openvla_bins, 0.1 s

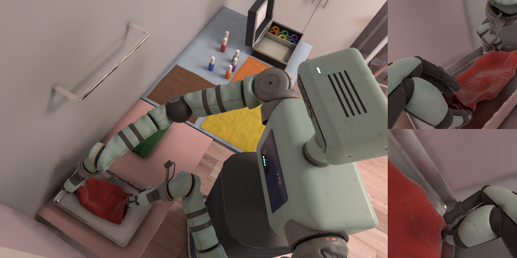R -423 206 918, -45 34 82, -65 51 -57, 0, tips 12 31 105, 21 42 105, 2 38 105. L -200 228 903, -60 16 78, 70 -37 61, 30, tips 12 -18 104, 18 -60 106, 3 -61 105. Base. Camera 969, 11 -50 -86

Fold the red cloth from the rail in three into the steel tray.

128 130 130 130 133 124 0 128 128 128 128 128 128 128 128 128 128 128 128 128 128 128 96 128 128 128 128 128 128 128 128 128 128 128 128
